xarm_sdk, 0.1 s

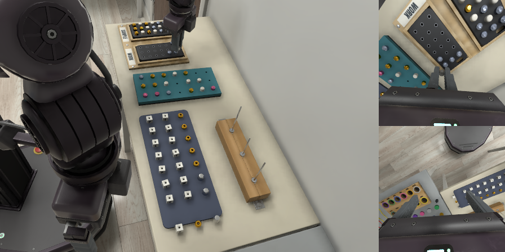R 406 -325 258, 0 0 -100, 0 100 0, 110. L 467 283 61, 1 0 -100, 41 91 0, 11. Base. Camera 496 -490 693, 4 60 -80, 99 8 12
right.set_servo_cartesian([406.0, -325.3, 258.5, 179.9, -0.1, -180.0])
right.set_gripper_position(850)
left.set_servo_cartesian([466.7, 283.4, 61.5, -179.9, 0.4, 155.6])
left.set_gripper_position(88)
base.move(0.0, 0.0, 0.0)

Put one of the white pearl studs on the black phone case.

right.set_servo_cartesian([405.1, -325.1, 257.9, 179.9, -0.1, -180.0])
left.set_servo_cartesian([438.5, 303.7, 58.9, -179.9, 0.3, 156.6])
left.set_gripper_position(3)
base.move(-0.1, -0.1, 0.0)
